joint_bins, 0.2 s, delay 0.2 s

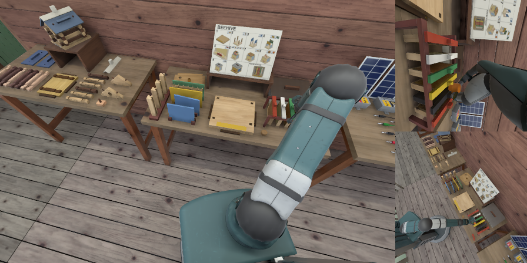R joints 44 48 97 -20 -59, 540 -493 182, -1 -70 -71, 100 -1 0, 11, tips 16 29 124, 16 65 125, 6 45 63. Torso joints 689. Base. Head -9 55. Camera 11 161 870, 56 -9 -82, -16 -99 0

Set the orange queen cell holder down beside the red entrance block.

131 129 132 122 129 0 128 128 128 128 128 128 128 128 128 128 128 128 128 128 128
